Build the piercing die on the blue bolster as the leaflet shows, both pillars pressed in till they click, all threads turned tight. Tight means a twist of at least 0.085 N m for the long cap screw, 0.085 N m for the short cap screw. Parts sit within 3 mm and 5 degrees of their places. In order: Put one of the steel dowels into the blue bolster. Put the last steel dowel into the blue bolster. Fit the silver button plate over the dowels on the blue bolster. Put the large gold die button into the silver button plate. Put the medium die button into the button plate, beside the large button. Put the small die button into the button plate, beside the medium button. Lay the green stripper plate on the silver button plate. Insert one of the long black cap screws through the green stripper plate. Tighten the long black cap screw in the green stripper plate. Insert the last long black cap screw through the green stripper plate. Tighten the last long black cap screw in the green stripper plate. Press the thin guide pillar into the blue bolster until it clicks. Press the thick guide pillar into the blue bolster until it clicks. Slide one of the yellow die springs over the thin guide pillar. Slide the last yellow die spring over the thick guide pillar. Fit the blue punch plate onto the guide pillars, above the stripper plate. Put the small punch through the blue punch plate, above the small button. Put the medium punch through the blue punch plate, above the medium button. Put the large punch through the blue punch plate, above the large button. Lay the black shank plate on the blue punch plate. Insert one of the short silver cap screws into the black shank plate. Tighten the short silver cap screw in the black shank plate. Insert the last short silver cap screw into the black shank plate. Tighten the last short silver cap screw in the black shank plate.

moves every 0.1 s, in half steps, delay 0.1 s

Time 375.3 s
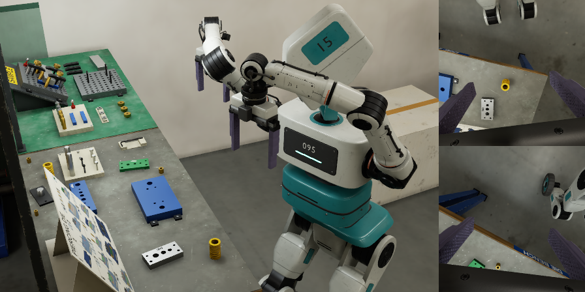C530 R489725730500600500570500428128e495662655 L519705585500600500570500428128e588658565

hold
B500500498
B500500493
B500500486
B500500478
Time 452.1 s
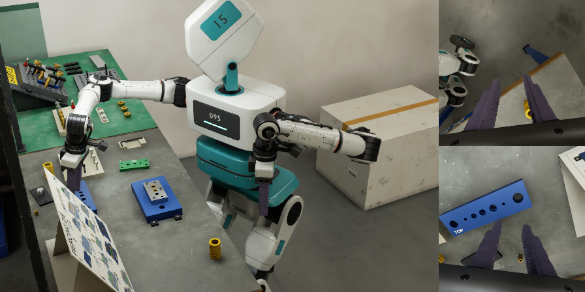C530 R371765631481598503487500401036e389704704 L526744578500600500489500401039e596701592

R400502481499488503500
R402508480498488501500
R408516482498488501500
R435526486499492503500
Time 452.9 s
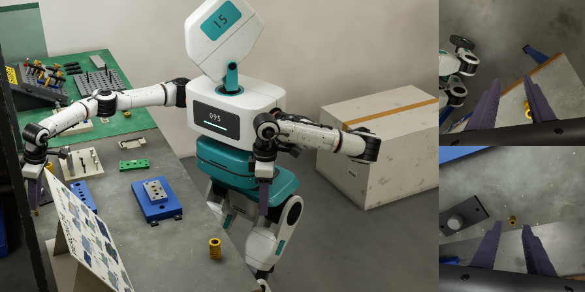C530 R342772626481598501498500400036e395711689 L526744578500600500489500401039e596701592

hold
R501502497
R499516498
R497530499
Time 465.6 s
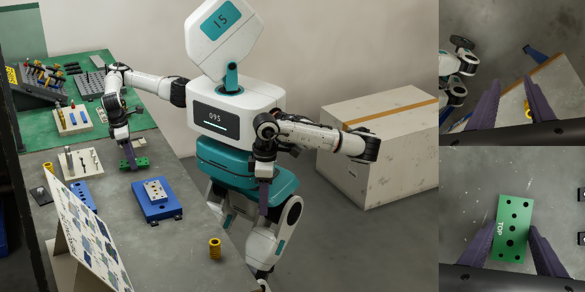C530 R414778699519598503517500401056e394720771 L526744578500600500489500401039e596701592

R536446425500552500500e470466434
R543464410500562500500e470462426
R544476405499566498500e475464420
R546480404499568498500
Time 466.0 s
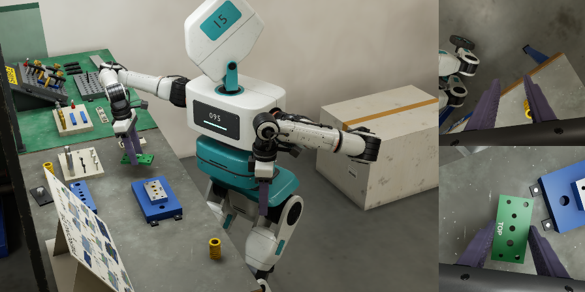C530 R420766684519598497481500402056e388713757 L526744578500600500489500401039e596701592

R543480403497568499500
R543482403497568499500
R543484403497568499500
R543490403497566499500e512454400
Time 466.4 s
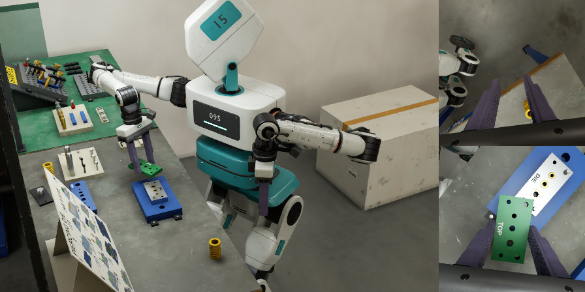C530 R430763663515598488435500424056e384705737 L526744578500600500489500401039e596701592

R540498410497562499500
R528512435497546499500
R516524463497528499500
R506518484
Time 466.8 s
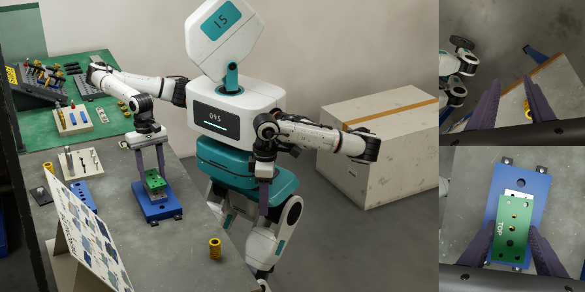C530 R439763645508598482409500458056e388698717 L526744578500600500489500401039e596701592

hold
R499496498500500500500
hold
R500498500
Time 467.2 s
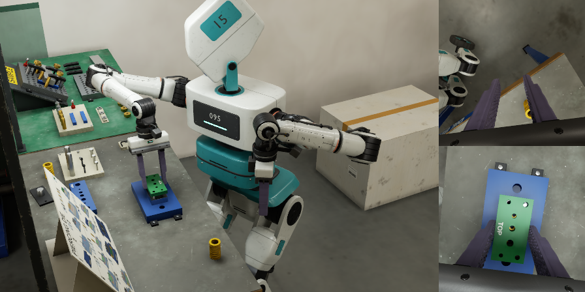C530 R439766643507598482407500463056e388698714 L526744578500600500489500401039e596701592

hold
R501500502
R500504500
R500506500
R500506500
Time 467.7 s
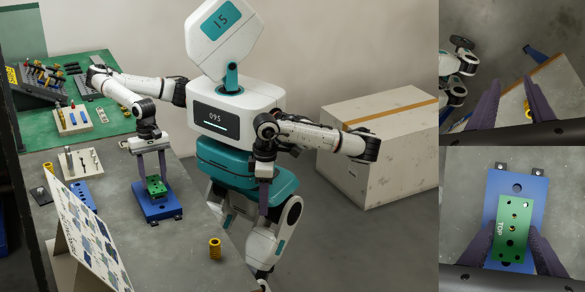C530 R439766643507598482407500463056e388698714 L526744578500600500489500401039e596701592

R501504502
hold
hold
R500496500
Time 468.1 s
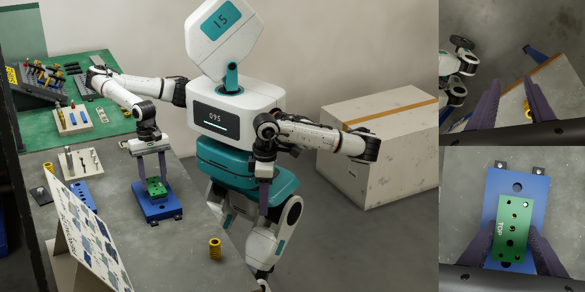C530 R439768643507598482407500463056e388699714 L526744578500600500489500401039e596701592

R500498500
R500502500
R500508500
R500506500
hold
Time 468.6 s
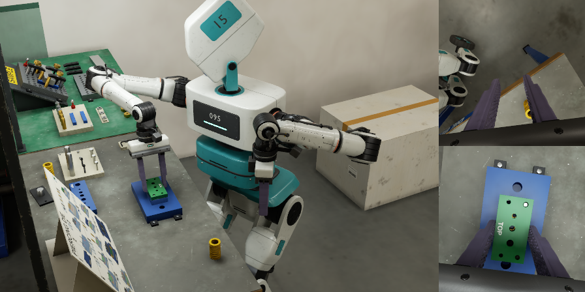C530 R439769643507598482407500463056e388700714 L526744578500600500489500401039e596701592

hold
R500502500500500500510
hold
hold
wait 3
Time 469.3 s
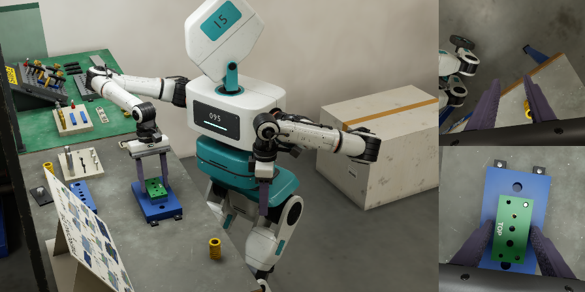C530 R439769643507598482407500463066e387700714 L526744578500600500489500401039e596701592

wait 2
R500488500
R497472502500498500460
R480456513501494502500
R459448525504486502500
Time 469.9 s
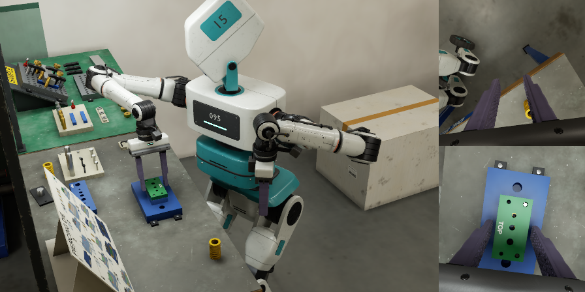C530 R439767643507598482407500463066e388699714 L526744578500600500489500401039e596701592

R435462539506478501500
R415482550507474503500e489514573
R408498557508470504500e491522572
R407500558508470504500e494522567
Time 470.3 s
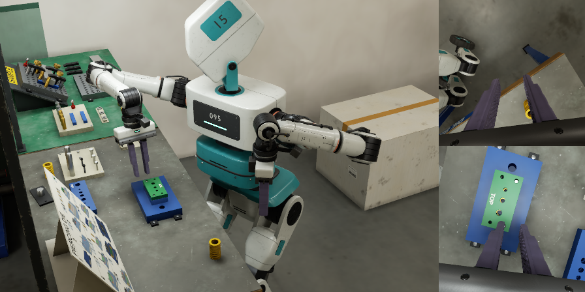C530 R426759651508599486414500449026e386700727 L526744578500600500489500401039e596701592

R406500557507470507500
R406500557507470507500
R406500557507468507500
R406500557507468507500
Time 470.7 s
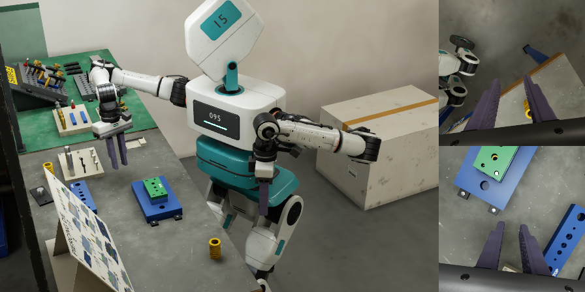C530 R406758663507599492428500431026e385705741 L526744578500600500489500401039e596701592

R404500555506470508500
R406502554506470508500
R406508554506470508500
R411516551506472508500e509506530
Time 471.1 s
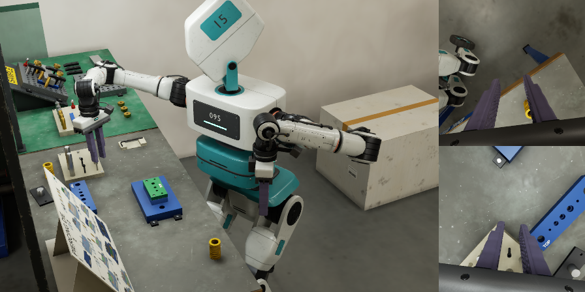C530 R385758676504600497446500416026e386709750 L526744578500600500489500401039e596701592

R435526537503480508500e507508524
R463532520502488506500
R484524508
hold
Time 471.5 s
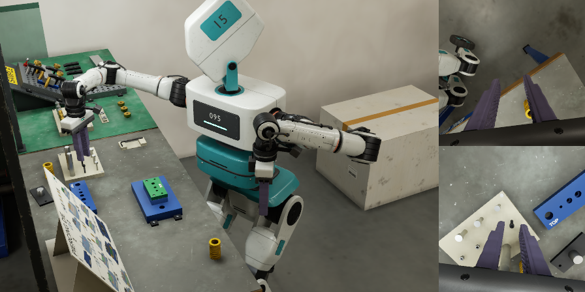C530 R371764684500600500460500409026e387712756 L526744578500600500489500401039e596701592

R500500500500500500500
hold
hold
R501514497
R501526497
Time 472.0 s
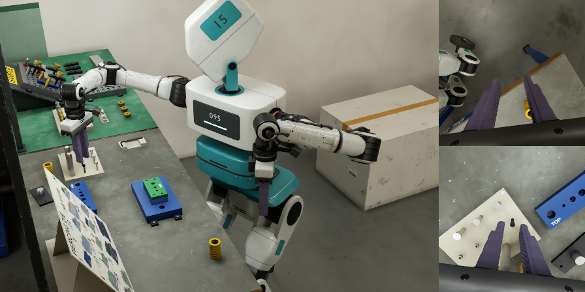C530 R371765684500600500460500408026e388712756 L526744578500600500489500401039e596701592

R499532498
R499528498
R502516499
hold
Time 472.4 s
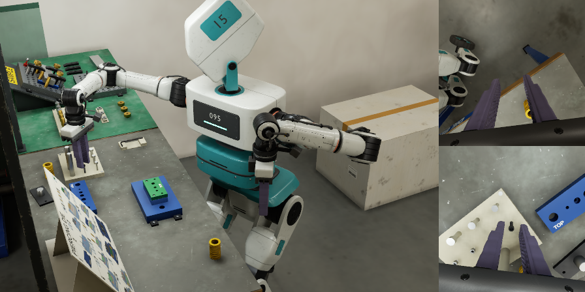C530 R370771684500600500460500408026e387714756 L526744578500600500489500401039e596701592

R500500500
R500500500500500500474
hold
hold
hold
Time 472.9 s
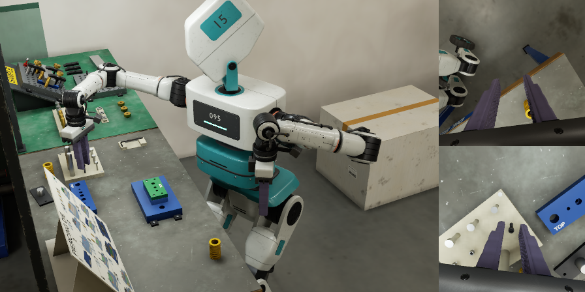C530 R371771684500600500460500408016e387714756 L526744578500600500489500401039e596701592

hold
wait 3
R500486500
R500470500
R500460500
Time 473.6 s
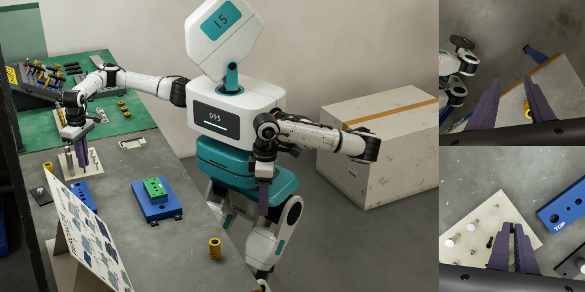C530 R371770684500600500460500408009e387714756 L526744578500600500489500401039e596701592

R504458499500496500500
R525460488500478500500
R552464477500458500500
R572474468501440502500
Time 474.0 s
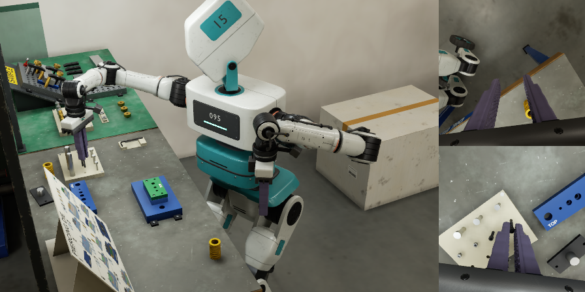C530 R373761683500600499467500406009e387712755 L526744578500600500489500401039e596701592

R583482463502430499500e494480466
R588486462502426499500e494476463
R590488461501426497500e494478456
R590488461499426498500e495480450
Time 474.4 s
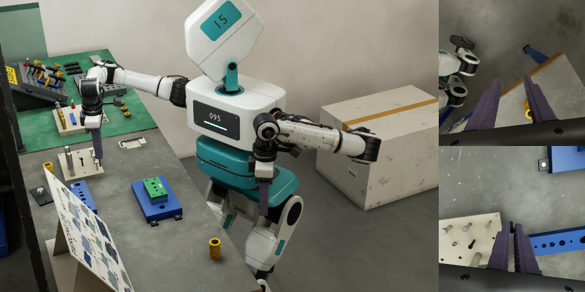C530 R390757675499600500516501401009e386707748 L526744578500600500489500401039e596701592

R590488461499426498500e496480445
R590486461501426497500e498480436
R590488461501426497500e502478431
R588488459499426498500
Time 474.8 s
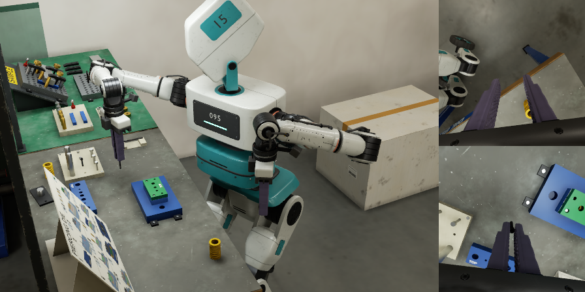C530 R410754667499600500567501426009e385703735 L526744578500600500489500401039e596701592

R588488459499426498500
R588494462500428500500
R582504464500432500500
R560518474501450497500e512500446
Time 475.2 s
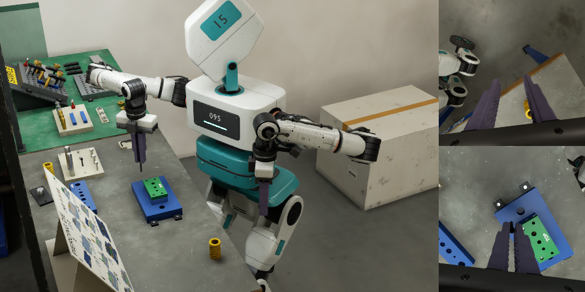C530 R429752658499600500596501473009e387699718 L526744578500600500489500401039e596701592

R533528485501472497500e505506472
R514520495499488498500
hold
hold
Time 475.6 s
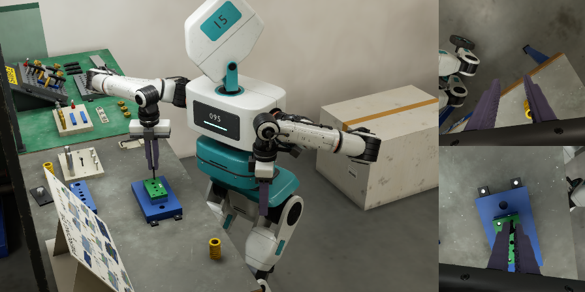C530 R438756654500600500600500499009e389699709 L526744578500600500489500401039e596701592

hold
R498504501
R498508501
R498510501
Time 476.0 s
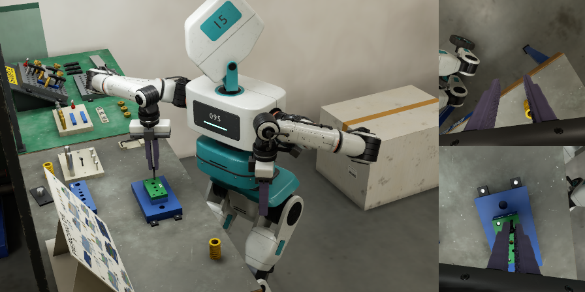C530 R438756654500600500600500499009e389700710 L526744578500600500489500401039e596701592

R500510500
R500506500
hold
R500500500
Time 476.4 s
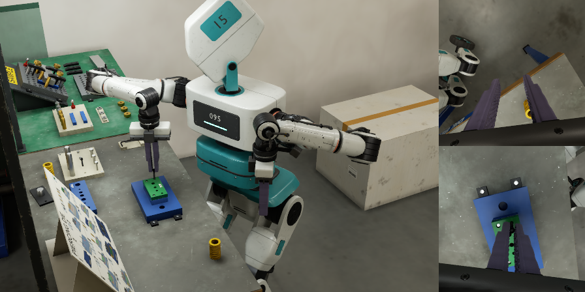C530 R438758654500600500600500499009e388700710 L526744578500600500489500401039e596701592

hold
R500502500
R500514500
R500528500
R498532501
R498528501
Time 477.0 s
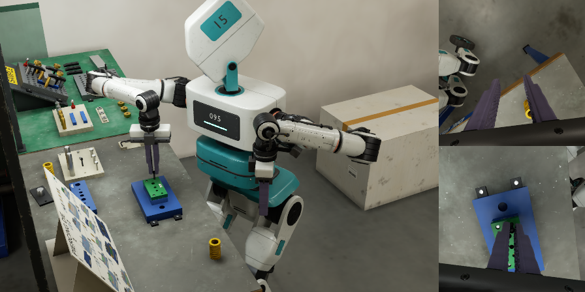C530 R438761654500600500600500498009e388702710 L526744578500600500489500401039e596701592

R500522500
R500516500
hold
R499506498
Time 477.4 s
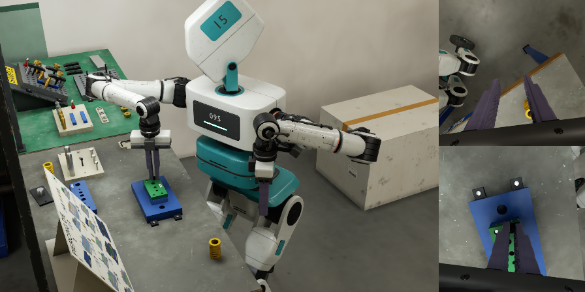C530 R438766655500600500600500498009e387705710 L526744578500600500489500401039e596701592

hold
hold
R499506498500548500500
R499506498500596500500e503480505
R499506498500614500500
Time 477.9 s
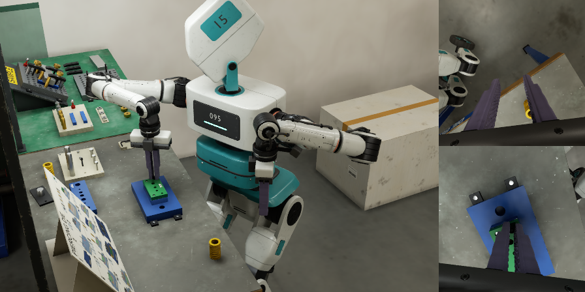C530 R438766655500600500597500475009e387704710 L526744578500600500489500401039e596701592

R497506499500616500500
R497506499500616500500
R497504499500614500500e504480507
R497504499501614502500
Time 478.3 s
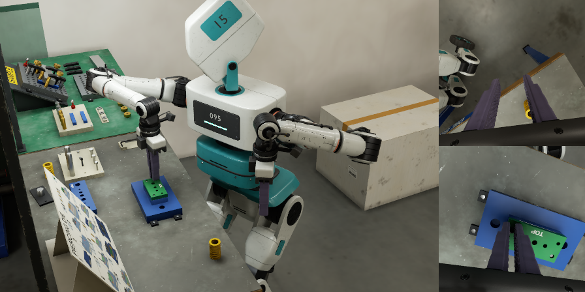C530 R438766654501600500544500410009e388700711 L526744578500600500489500401039e596701592

R497504499501616502500
R496504501501616502500e505482504
R496504501500616500500
R496504501501616502500e508476504
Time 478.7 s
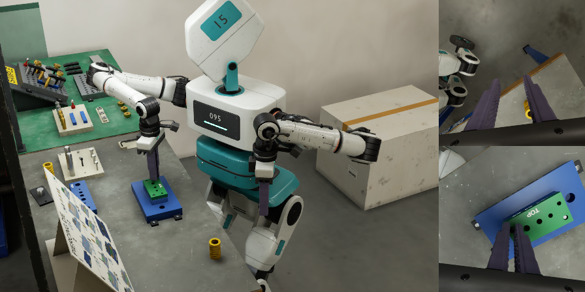C530 R438766654500600500461500408009e389696712 L526744578500600500489500401039e596701592

R497504502501616502500
R497504502501616502500
R497504502501616502500e511474505
R497504502501616502500
